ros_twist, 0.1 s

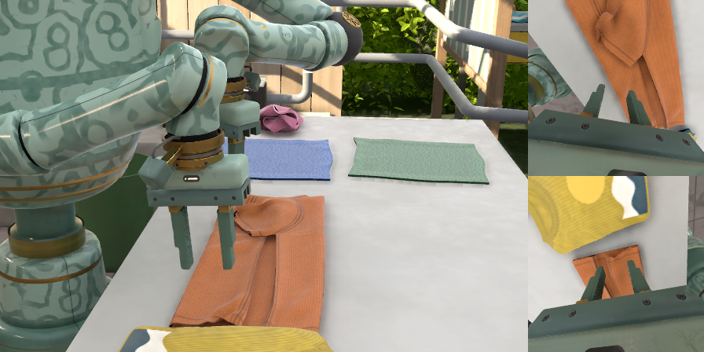R 462 48 902, 7 6 -100, -71 -70 -9, 40. L 260 196 915, 0 -1 -100, 98 22 0, 40. Base. Camera 1126 -335 1269, -77 54 -33, 57 82 0

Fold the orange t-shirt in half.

right_twist: {linear: {x: 0.009, y: 0.036, z: 0.000}, angular: {x: -0.01, y: 0.01, z: 0.10}}
right_gripper: {position: 0.040}
left_twist: {linear: {x: 0.000, y: 0.000, z: 0.000}, angular: {x: 0.00, y: 0.00, z: 0.00}}
left_gripper: {position: 0.040}
cmd_vel: {linear: {x: -0.016, y: 0.015}, angular: {z: -0.12}}
